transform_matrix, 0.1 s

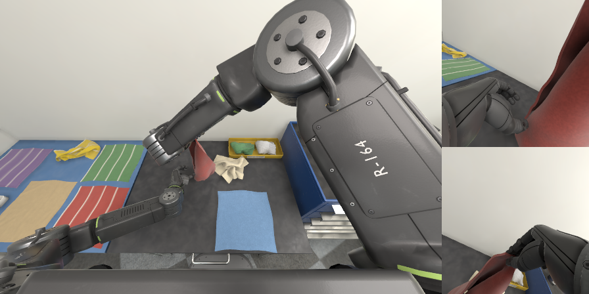R 499 96 1143, 36 -11 -93, 89 -27 37, 0, tips 13 30 105, 22 40 105, 6 40 105, -9 36 47, -18 35 43. L 478 147 933, 63 -53 -57, -64 -77 0, 37, tips 12 -14 104, 20 -64 105, 5 -64 105, -8 -34 56, -18 -33 50. Base. Head 0 50. Camera 130 2 1527, 64 0 -77, 0 -100 0
right matrix: 0.295 0.887 0.356 0.499 0.956 -0.272 -0.114 0.096 -0.004 0.374 -0.928 1.143; gripper: 0.000; thumb: 0.013 0.030 0.105; index: 0.022 0.040 0.105; middle: 0.006 0.040 0.105; ring: -0.009 0.036 0.047; little: -0.018 0.035 0.043
left matrix: 0.439 -0.643 0.627 0.478 -0.370 -0.766 -0.527 0.147 0.819 -0.001 -0.574 0.933; gripper: 0.037; thumb: 0.012 -0.014 0.104; index: 0.020 -0.064 0.105; middle: 0.005 -0.064 0.105; ring: -0.008 -0.034 0.056; little: -0.018 -0.033 0.050
base: 0.000 0.000 0.000
head: -0.001 0.874

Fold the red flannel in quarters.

right thumb: 0.014 0.049 0.098; index: 0.017 0.031 0.100; middle: 0.004 0.032 0.101
left matrix: 0.439 -0.644 0.627 0.488 -0.370 -0.765 -0.527 0.131 0.819 -0.001 -0.574 0.930; thumb: 0.012 -0.015 0.104; little: -0.018 -0.033 0.049
head: 0.001 0.874
